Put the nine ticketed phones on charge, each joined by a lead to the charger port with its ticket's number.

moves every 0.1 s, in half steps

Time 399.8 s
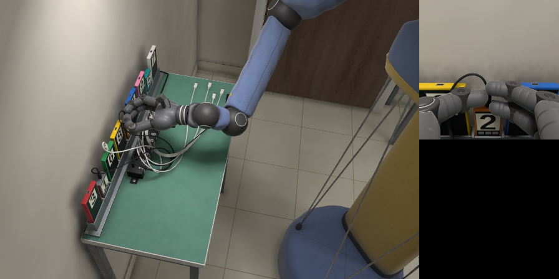C553 R442737452405525519521505598000t500487659i515504660m485511661e568695534

hold
hold
R496510503500498498500
R496504503
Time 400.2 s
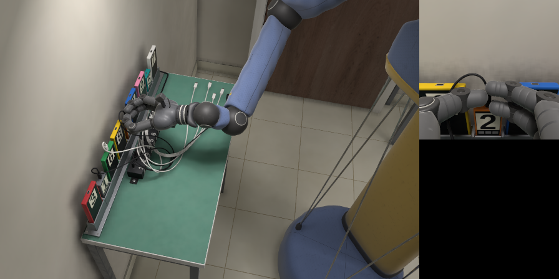C553 R442737452405526519521505598000t500487659i515504659m485511661e568695534

R496500503
R496494503
hold
R496494503
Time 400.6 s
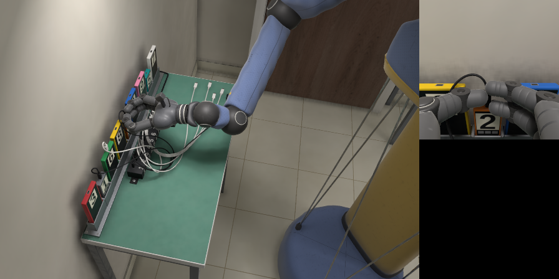C553 R442736453405526519521505598000t500487659i515504660m485511661e569695534

hold
hold
R498496500t500509495i500495497m500493496
R498498500t500502497i500503499m500499498
Rt500495499i500512500m500506499
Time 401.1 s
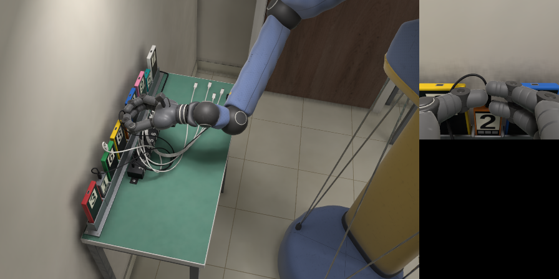C553 R442736453405526518520505598000t500486658i515505659m485511660e569695534

Rt500493501i500515501m500508500
Rt500493501i500515502m500508501
Ri500513502
Ri500512504
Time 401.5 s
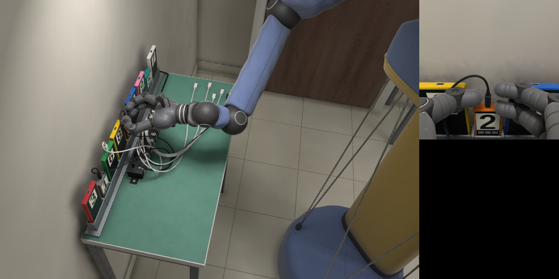C553 R442736452405526518520505598016t500479659i515517657m485519661e569695535

R500496502i500510504
R502496502i500509505
R508494501i500509505
R518492498
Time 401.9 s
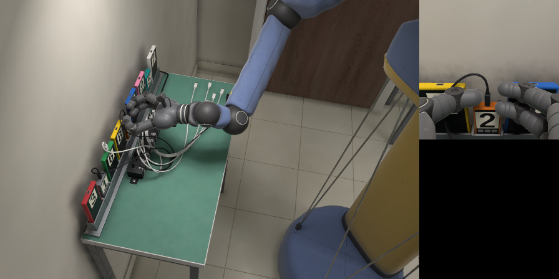C553 R443736453405526518520505598020t500479659i515522660m485520661e569695535

R524488497e501494510
R529484494500496500500i500502502
R547472490506480501500t500501500i500495499
R567460489514462500500i500493498
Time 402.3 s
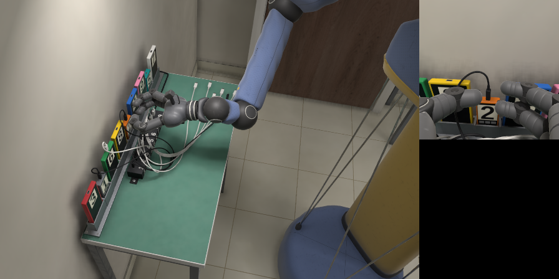C553 R450732451404526510511502599020t500479659i515524662m485520661e571692540

R564462510515460494500
R549472532515466490500e500380621
R538480541517470488500i500499499
R534484542516472486500i500499499
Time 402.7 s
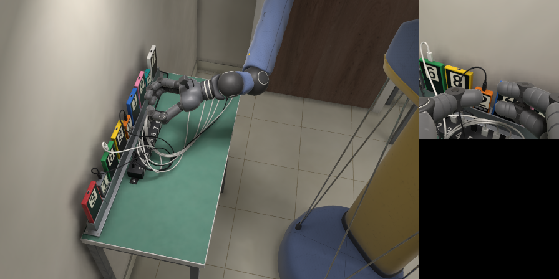C553 R460728457406533492488491599018t500480659i515520660m485520661e571671563

R530484546516474484500
R529486553516474484500
R530486557516474484500
R530486557516476484500
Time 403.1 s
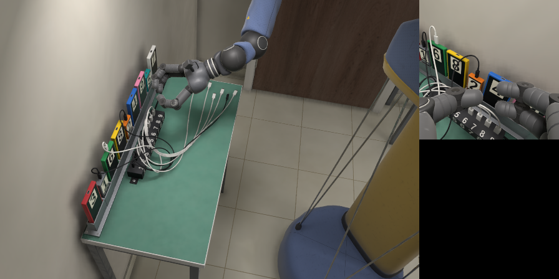C553 R466726467412544480470482594017t500480659i515519660m485520661e568641579

R530488559518474482500
R530490563519472479500
R531492567521472479500
R533496568523470477500
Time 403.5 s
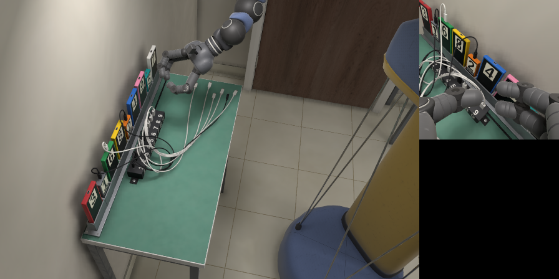C553 R472725480423558472451475583017t500480659i515519660m485520661e564608587

R536518578531464472500
R541542594538458465500
R544558603541454458500
R542560603543454458500t500501500i500498500m500498500
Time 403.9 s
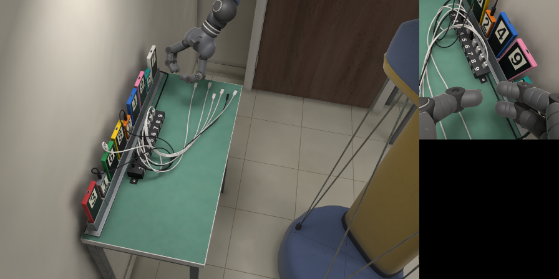C553 R480733496445578470426471561017t500480659i515519660m485520661e563584587

R541560595541456458500t500502499m500498499
R540560588539462457500t500501500
R538558574537472457500m500499500
R534556560535482459500
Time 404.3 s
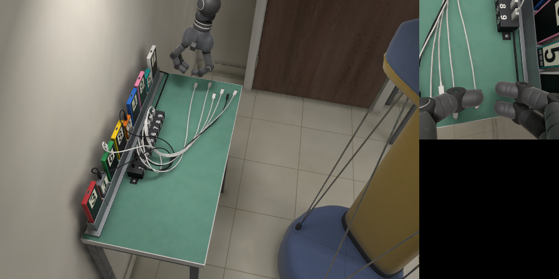C553 R489748516480597484406485530014t500481659i515517660m485518660e562587587

R530548546530488464500
R525538535524492471500
R519526524517494480500
R514514512512496486500
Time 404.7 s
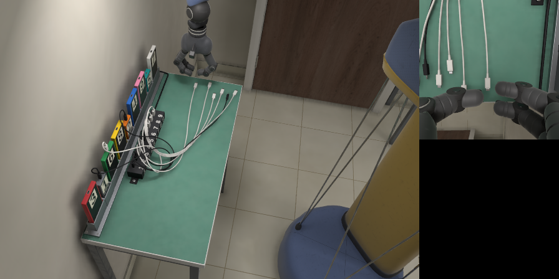C553 R494756523498600497403499524014t500481659i515517660m485518660e561606586

R509504507507498493500
hold
hold
R502498498
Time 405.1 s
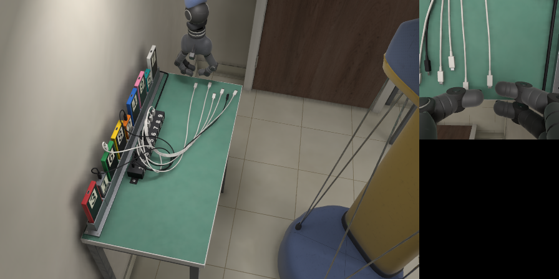C553 R495756523500600499403500523014t500481659i515517660m485518660e561609585

R502500498
R501506496500498500500
R501516494
R501528490502496500500
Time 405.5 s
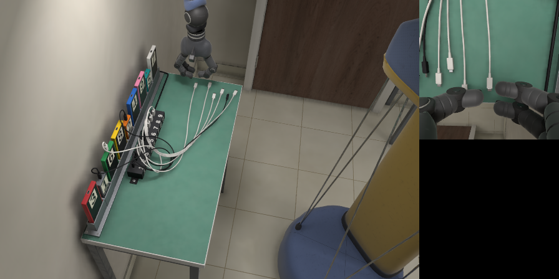C553 R494759523500600499402500522014t500481659i515517660m485518660e561612585

R500538486502494500500
R502544482502492500500
R500542482502492500500
R500536488
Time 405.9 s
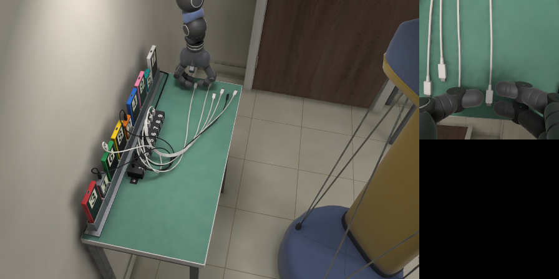C553 R494768519501600500401501517014t500481659i515517660m485518660e561623582

R501528496
R502520500500500502500
R504514499
R504508499
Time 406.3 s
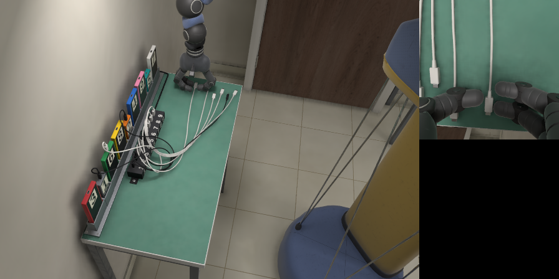C553 R494772519500600501401500517014t500481659i515517660m485517660e561627581

R504504499
hold
hold
Rt500504500i500496500m500496500
hold
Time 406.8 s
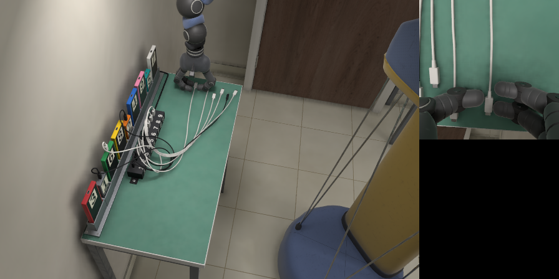C553 R494772519500600501401500517010t500483658i515515659m485516659e561628581

Ri500496501m500496501
Rt500503501i500496501m500496501
Rt500498501i500496501m500501501
Ri500496500
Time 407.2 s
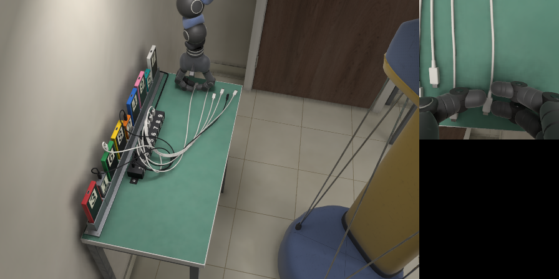C553 R494772519500600501401500517005t500484658i515511660m485513659e561628581

Ri500496500
Ri500496501
Ri500496501
Ri500496501
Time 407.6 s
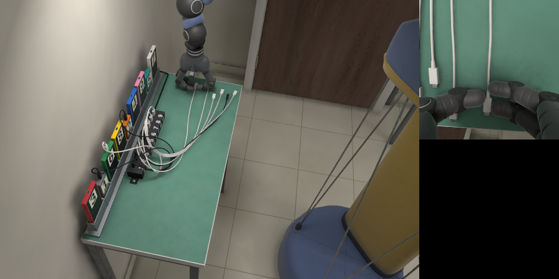C553 R494772519500600500401500517005t500483658i515507659m485514659e561628581

Ri500496501
Rt500501500i500501500
Rt500503499i500500499m500499500
Rt500504499i500499499m500498500
hold
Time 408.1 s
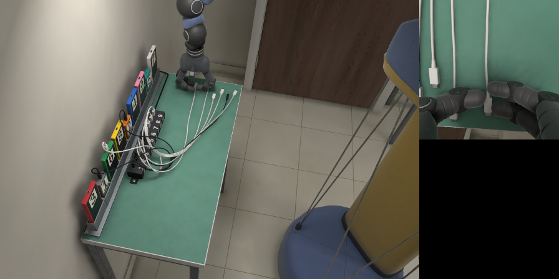C553 R494773519500600501401500517004t500484658i515506659m485514659e561628581

hold
R504498499m500498500
R504490499
R502482500
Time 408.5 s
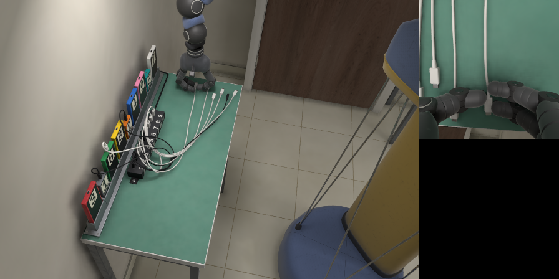C553 R494772519500600501401500517003t500485658i515507659m485514660e561627581

R502474500m500497499
R502470498i500498499
R504470497
R502472500t500503499i500497499
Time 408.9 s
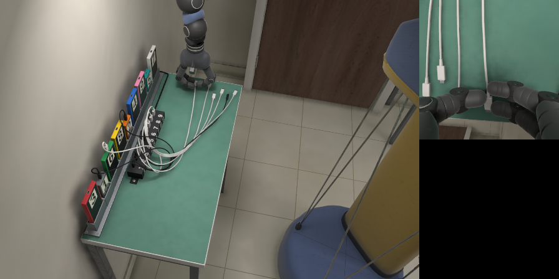C553 R494767519500600501401500517003t500485658i515506659m485513660e561623582

R502478500
R502486500m500497499
hold
hold
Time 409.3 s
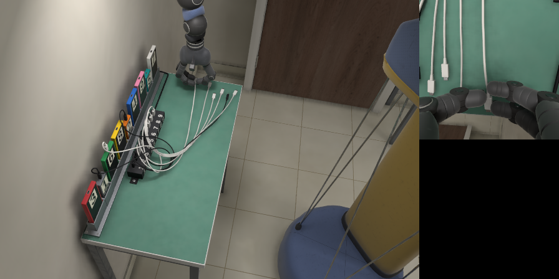C553 R494764519500600501401500517002t500485659i515506660m485513660e561621582

R502496498i500497499
Rt500504498
R502488498m500497499
R503472494
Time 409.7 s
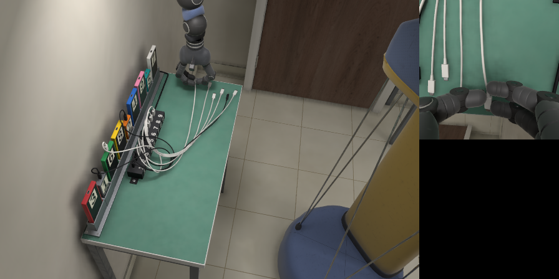C553 R494764519500600501401500517002t500485659i515505660m485513660e561621582

R495450478495502507500i500497499
R482432452485508520500
R469422430474512532500t500505497m500496498
R462422410467516541500t500506497i500496498
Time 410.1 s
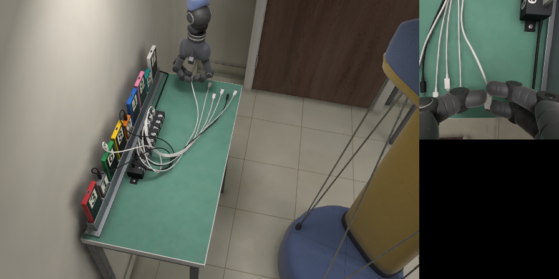C553 R491754513491599494402493521002t500485659i515505660m485513660e561608586

R461426400465518543500m500495498
R463430390467524537500
R465434384468526530500t500507496i500496498
R466434379471528526500
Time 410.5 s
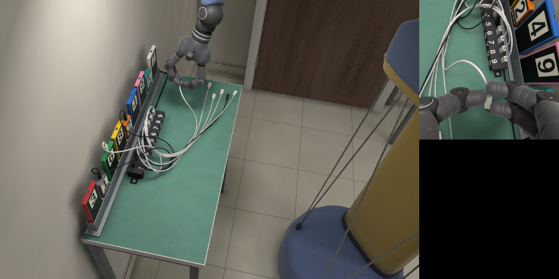C553 R481738488461589476413473541001t500485659i515505660m485513660e562599587

R468434379473530526500
R469434375471530526500
R468436377471530526500
R468436379473530524500e499608478
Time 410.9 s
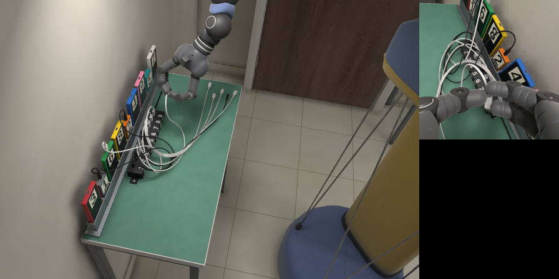C553 R473724464441575470429469563001t500485659i515505660m485513660e562614585

R468440381475528523500e497626464
R467450387477526521500e500634456
R468464397479524521500e505642445
R467476403482522518500e497636434
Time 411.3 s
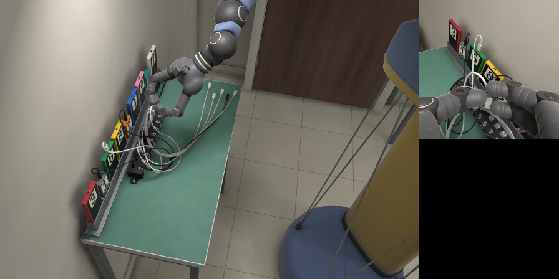C553 R465714441426561472447472580001t500485659i515505660m485513660e561642575

R466492408484522516500e496636420
R461498406484520516500e496638406
R464502408484520516500e496636392
R464504408486520516500e490630378
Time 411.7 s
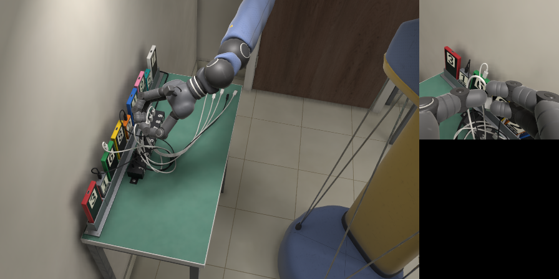C553 R457713422417551477461477589001t500485659i515505660m485513660e559670556

R463502406486522516500e482618363
R461502404484522518500e478606352
R461502404484522518500e477594344
R461502402486522518500e480584335
